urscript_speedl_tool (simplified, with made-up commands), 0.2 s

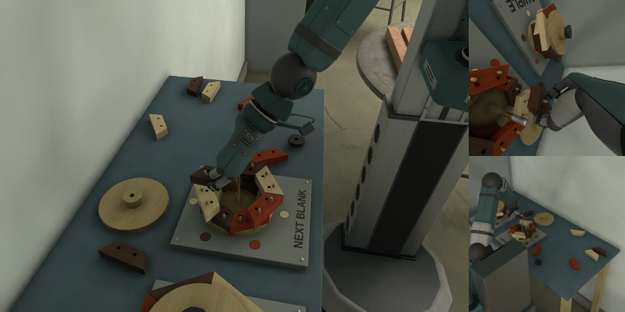R -38 482 487, -44 82 35, -45 13 -88, 17, tips 16 25 124, 17 69 125, 7 45 63. Base. Camera 631, -1 66 75, 100 1 0

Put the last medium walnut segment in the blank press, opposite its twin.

speedl(in_tool([0.166, 0.097, -0.013, -0.16, -0.07, -0.20]), a=5)
rq_move(250)
set_thumb([0.000, 0.000, 0.000])
set_index([0.000, 0.000, 0.000])
set_middle([0.000, 0.000, 0.000])
set_base([0.000, 0.000, 0.00])
